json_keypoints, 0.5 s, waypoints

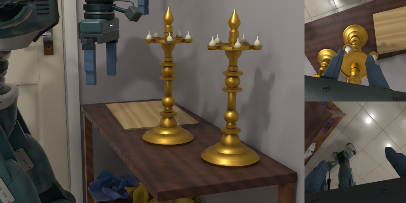R 301 -389 1020, 1 0 -100, -33 -94 -1, 110. L 416 104 1135, 1 0 -100, 26 97 0, 42. Base. Camera 341 -1462 1199, 6 97 -22, 100 -7 0
{"right": {"points": [300.1, -389.3, 1140.0, 322.2, -327.5, 1020.4, 279.2, -450.2, 1019.7]}, "left": {"points": [414.5, 104.1, 1255.3, 423.6, 133.6, 1135.3, 407.7, 73.8, 1135.4]}, "base": [0.0, 0.0, 0.000]}

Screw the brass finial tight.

{"right": {"points": [300.0, -389.4, 1140.0, 322.1, -327.6, 1020.4, 279.1, -450.3, 1019.7]}, "left": {"points": [338.5, 89.0, 1267.9, 346.9, 118.4, 1147.8, 331.0, 58.5, 1148.0]}, "base": [0.0, 0.1, 0.000]}
